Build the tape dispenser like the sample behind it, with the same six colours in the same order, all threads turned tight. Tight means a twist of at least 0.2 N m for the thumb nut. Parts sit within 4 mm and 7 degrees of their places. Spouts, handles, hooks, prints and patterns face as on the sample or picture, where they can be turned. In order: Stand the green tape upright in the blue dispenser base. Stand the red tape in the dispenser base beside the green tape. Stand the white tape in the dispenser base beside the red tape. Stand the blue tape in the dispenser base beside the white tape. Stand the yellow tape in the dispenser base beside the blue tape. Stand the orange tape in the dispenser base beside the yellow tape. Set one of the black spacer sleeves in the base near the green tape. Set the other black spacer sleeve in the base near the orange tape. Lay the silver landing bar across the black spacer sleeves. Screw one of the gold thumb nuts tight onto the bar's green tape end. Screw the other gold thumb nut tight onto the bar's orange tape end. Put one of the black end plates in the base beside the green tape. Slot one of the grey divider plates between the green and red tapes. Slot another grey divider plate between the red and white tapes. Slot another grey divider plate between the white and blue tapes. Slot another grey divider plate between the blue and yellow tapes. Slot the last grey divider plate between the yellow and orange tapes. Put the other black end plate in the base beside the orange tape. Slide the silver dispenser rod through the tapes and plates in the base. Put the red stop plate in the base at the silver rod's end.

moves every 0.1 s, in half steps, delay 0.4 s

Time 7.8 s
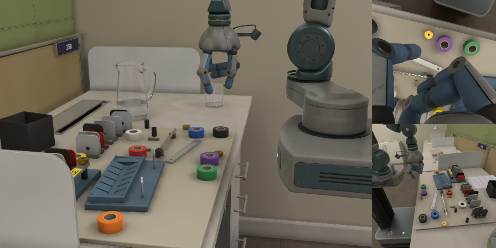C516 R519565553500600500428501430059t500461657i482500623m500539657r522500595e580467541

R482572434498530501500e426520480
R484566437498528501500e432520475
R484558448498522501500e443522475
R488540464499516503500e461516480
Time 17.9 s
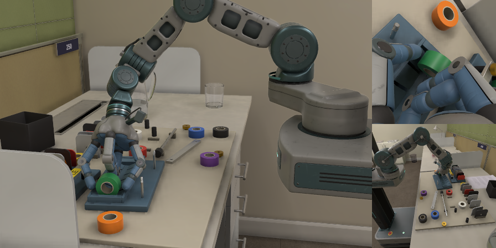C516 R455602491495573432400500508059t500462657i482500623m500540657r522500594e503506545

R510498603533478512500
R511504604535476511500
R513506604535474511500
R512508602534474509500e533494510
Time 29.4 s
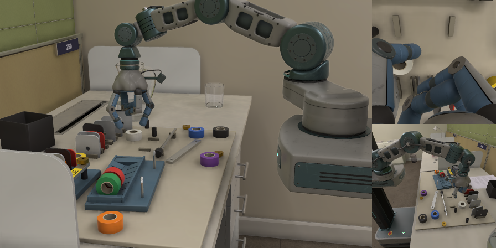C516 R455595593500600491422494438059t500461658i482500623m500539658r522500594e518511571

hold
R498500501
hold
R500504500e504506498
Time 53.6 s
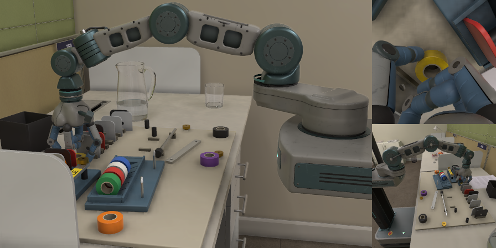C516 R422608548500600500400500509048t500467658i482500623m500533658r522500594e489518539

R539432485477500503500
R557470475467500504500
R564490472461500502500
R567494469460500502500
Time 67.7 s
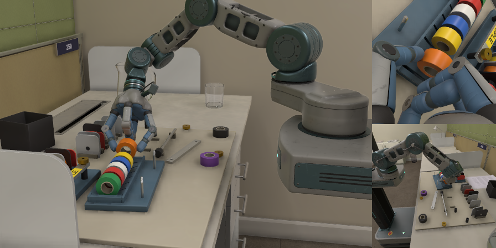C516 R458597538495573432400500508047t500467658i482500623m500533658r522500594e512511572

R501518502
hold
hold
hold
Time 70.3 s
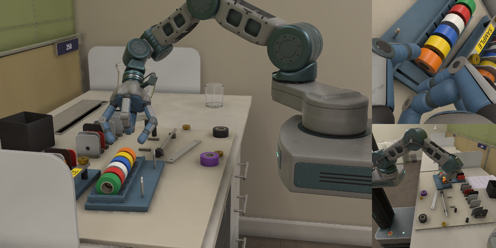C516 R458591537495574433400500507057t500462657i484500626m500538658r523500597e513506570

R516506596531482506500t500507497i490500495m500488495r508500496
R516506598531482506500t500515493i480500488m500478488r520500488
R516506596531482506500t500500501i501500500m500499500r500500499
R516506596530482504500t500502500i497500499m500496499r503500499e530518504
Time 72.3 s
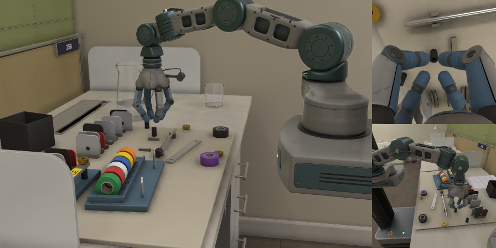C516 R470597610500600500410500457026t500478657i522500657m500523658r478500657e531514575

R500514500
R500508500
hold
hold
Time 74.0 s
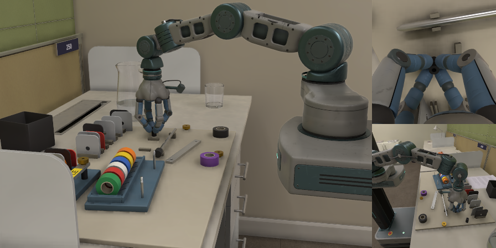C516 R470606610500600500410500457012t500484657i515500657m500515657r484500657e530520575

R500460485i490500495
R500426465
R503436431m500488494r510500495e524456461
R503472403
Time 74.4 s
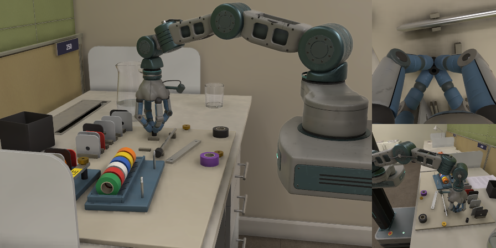C516 R470606610500600500410500457011t500485656i515500656m500514657r485500656e530520575

R504492389t500508496i488500493m500487492r511500494
R503494387t500506497i489500495m500488494r510500495
R503492387i490500495m500489494r509500496e515476443
R503492387e511482445
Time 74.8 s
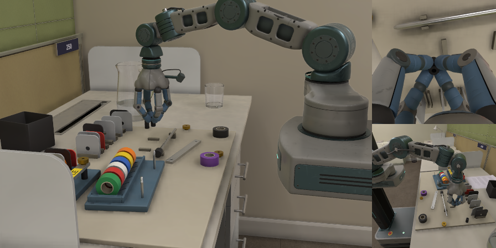C516 R470595603499600500410500457011t500485656i515500656m500514657r485500656e533512571

R503492387t500507497i488500494m500487494r511500495e514480446
R503494387t500506497i490500495m500489494r509500495e510478448
R501494388i489500494m500488494r510500495e510484448
R501490388t500508497i488500494m500486493r512500494
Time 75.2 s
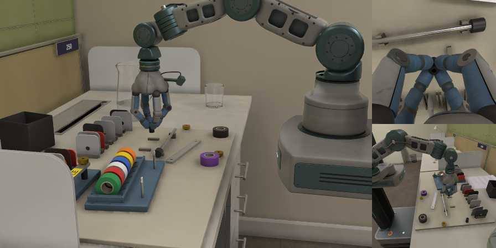C516 R471594579500600500410500457011t500485656i515500656m500514657r485500656e537506558

R503492387t500509496i486500493m500485492r513500493
R501492388t500506497i490500495m500489494r509500495
R501492388t500507496i489500494m500487493r510500494e501492452
R503492387t500506497i490500495m500489494r509500495e501496452
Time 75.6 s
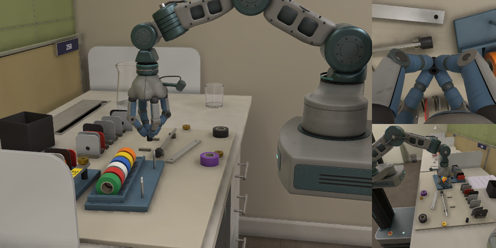C516 R472592555500600500410500457011t500485656i515500656m500514657r485500656e539502547

R503494387t500507497i488500494m500487493r510500495e494500452
R501494388t500508496i487500493m500486492r512500494e487492455
R502492390t500509495i485500492m500484491r514500493e486486458
R502492390498502501500e480484459
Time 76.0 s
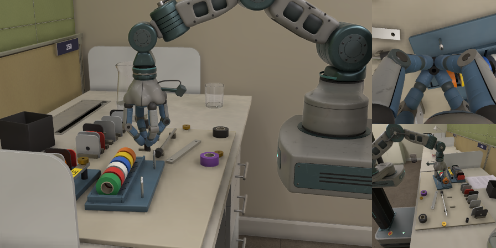C516 R472590532500600500410500457010t500485656i515500656m500514657r485500656e539499536

R502492401
R502494414
R501496438t500507496i488499493m500487492r511499494
R501498462t500505498i490499495m500489495r508499496
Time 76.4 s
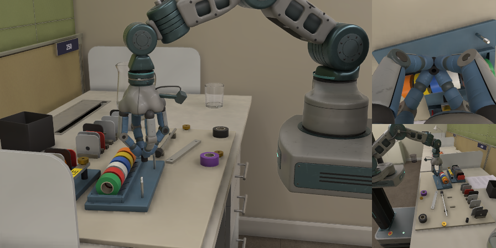C516 R473589508500600500410500457010t500485656i514500656m500514657r485500656e537497526

R500498485
hold
Rt500506497i490499495m500489494r509499496
R500500500
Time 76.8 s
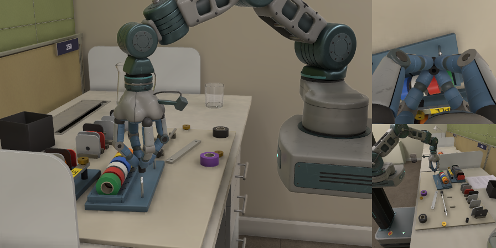C516 R473588489500600500409500458010t500485656i514500656m500514656r485500656e534496518

hold
R500504500
R500506500
R500508500
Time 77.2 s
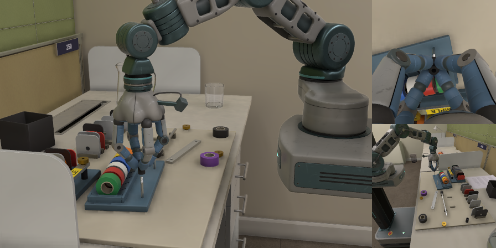C516 R473588487500600500409499458011t500485656i515500656m500514657r485500656e534496518

R500506500
R500508500
R500510500
R500512500
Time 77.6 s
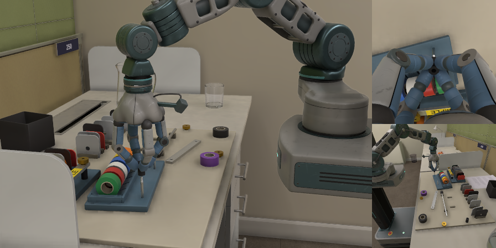C516 R473588487500600499409499458011t500485656i515500656m500514657r485500656e534497518

R500512500
R500512500
R500512500
R500512500
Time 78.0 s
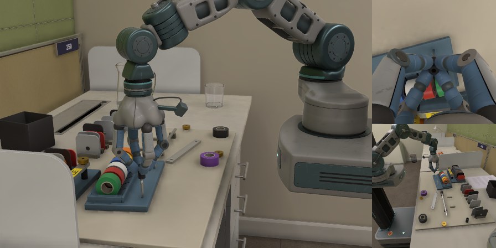C516 R473590487500600499409500458011t500485656i515500656m500514657r485500656e533497517

R500512500
R500508500
R500504500
hold
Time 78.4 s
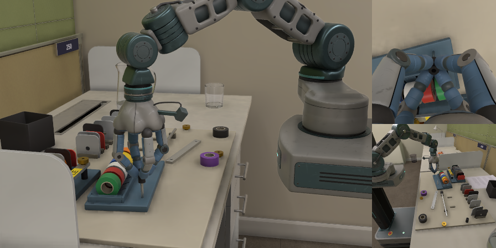C516 R473593487500600499409499458011t500485656i515500656m500514657r485500656e533498517

Ri490499495r509499495
hold
R500508500
R500528500
R500538500i490499494r509499495
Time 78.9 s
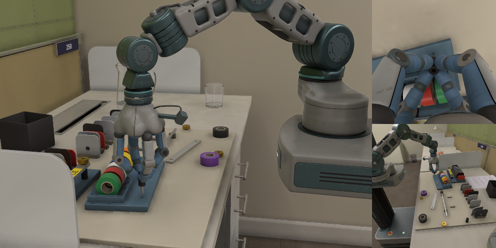C516 R473595487500600499409499458011t500485656i515500656m500514657r485500656e532499517

R500534500i490499494r509499495
R501520502i490499494r509499495
Ri490499495r509499495
R500502500i490499495r509499495
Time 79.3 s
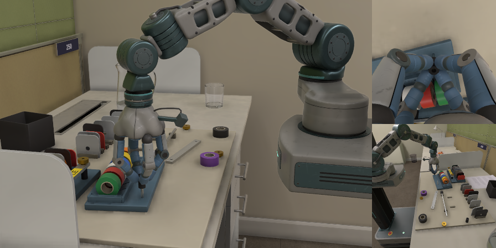C516 R473597487500600499409499458011t500485656i515500656m500514657r485500656e531500517

Ri490499495r509499495
Ri490499495r509499496
Rt500503499i495499498m500494497r505499498
Rt500501500i499500500m500499500r501500500
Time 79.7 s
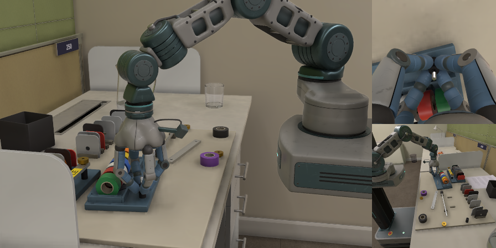C516 R473602487500600499409499458011t500485656i515500656m500514657r485500656e530502516

Rt500498500i502500500m500502500r498500500
Rt500496500i504500500m500504500r496500500
hold
Rm500504500
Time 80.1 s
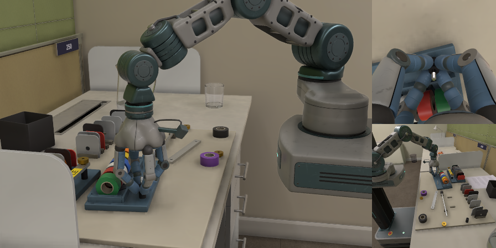C516 R473602487500600499409499458011t500485656i515500656m500515657r485500656e530502516

Rt500498500i503500500m500504500r498500500
Rt500497501i503500501r497500501
hold
hold
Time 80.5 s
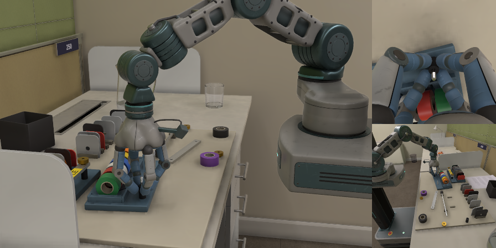C516 R473602487500600499409499458018t500481657i518500656m500518657r482500656e530502516

R501454502i501500500e518484507
R500414511i501500500
R498414540500496500500r499500500
R493444573500492500500
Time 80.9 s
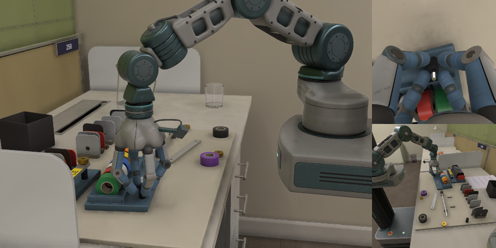C516 R473602487500600499409499458025t500478657i521500657m500522657r479500657e530502516

R490474598500490500500
R493490608500488500500
R492500611500488500500m500501500e509502546
R492500611502490499500
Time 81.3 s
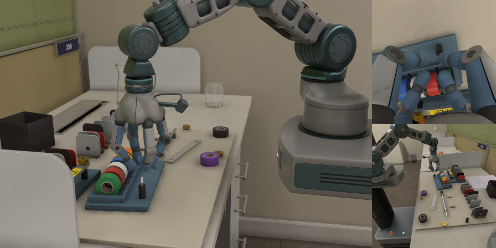C516 R473588493499600499410499456025t500478658i522500657m500522657r478500657e534497519

R493500610502490499500
R492500611500488500500
R492500612500488500500
R492500611502488499500e496512545
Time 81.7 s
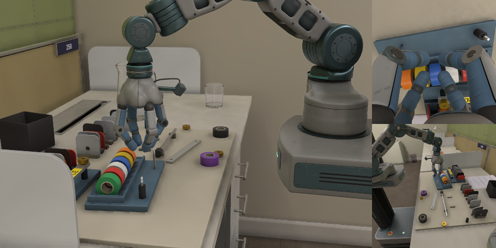C516 R471586515499600499414499449026t500478658i522500657m500522657r478500657e537494529

R491500609502488499500e498520545
R491500609500490500500e493518549
R492500611501490502500
R492502611503488501500
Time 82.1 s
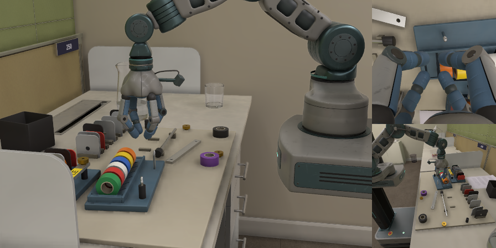C516 R470586539500600499419499441026t500478658i522500657m500523657r478500657e537494540

R492500611502488499500
R491500609500488500500
R491500609501490502500e483526551
R493500610503490501500e480530550
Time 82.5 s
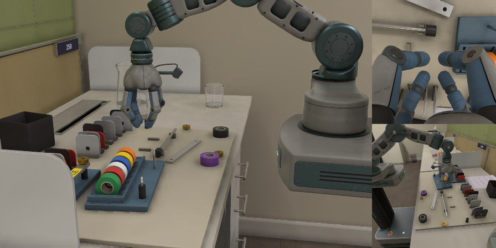C516 R468586562500600499424499435026t500478658i522500657m500523657r478500657e536497550

R492500611502488499500e477536552
R492498611502488499500e474532551
R491502609502488499500e471538550
R491502609501490502500e470542552
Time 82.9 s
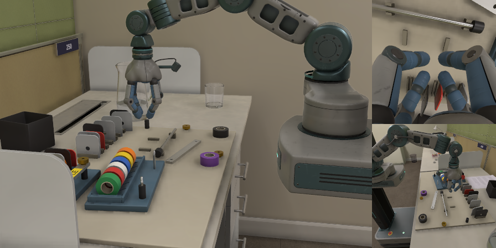C516 R466586586500600499430499429026t500478658i522500657m500523657r478500657e532501561

R491506609501490502500
R492516606503490501500
R492534582503492501500
R497554554502494499500
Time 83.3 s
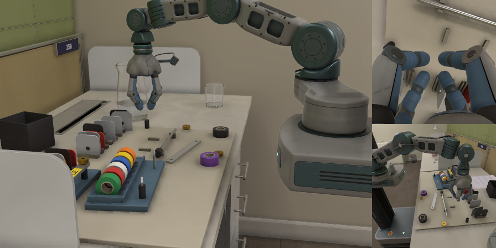C516 R464585609501600499437500422026t500478658i522500657m500523657r478500657e526509572

R497548534
R496532521
R498514510503500501500
hold
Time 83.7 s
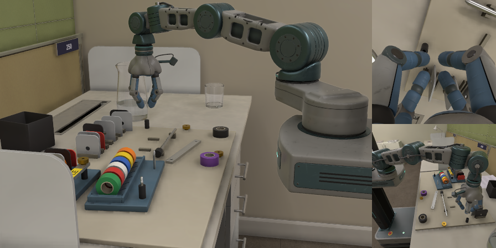C516 R463591628500600499442499418026t500478658i522500657m500523657r478500657e518520582

hold
hold
R500520500
R500536500
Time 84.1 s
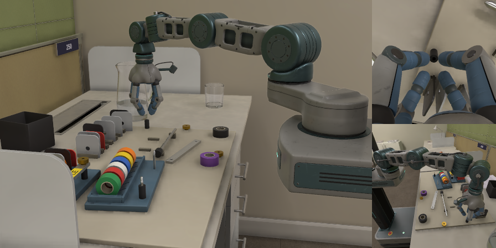C516 R462597632500600500443500418026t500478658i522500657m500523657r478500657e515527583

R500538500
R500530500
R500522500
R500514500
